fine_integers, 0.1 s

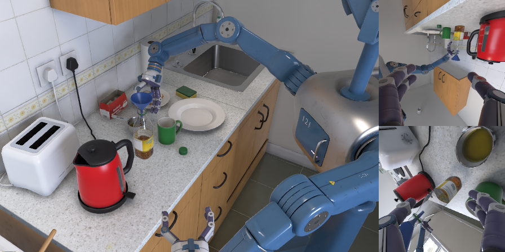R 619 -474 170, 38 62 -69, -70 -30 -65, 103, tips 0 -60 145, 12 59 147, -12 59 146. L 591 106 183, -17 -99 0, 99 -17 1, 100, tips 0 60 145, 12 -58 146, -12 -58 146. Camera 765 667 942, -23 -76 -61, -97 26 4
61884,-47399,17004,-20407,11204,-492,10250,0,-6038,14526,1151,5938,14670,-1152,5906,14634,59140,10558,18317,13357,11142,-13324,10046,0,5955,14532,1152,-5797,14629,-1151,-5806,14641

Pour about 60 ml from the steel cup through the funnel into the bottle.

62632,-49056,14698,-24194,9252,-1526,10224,0,-6030,14559,1152,5910,14694,-1152,5932,14631,59193,10573,18282,13358,11144,-13327,10068,0,5956,14534,1151,-5802,14623,-1151,-5812,14635
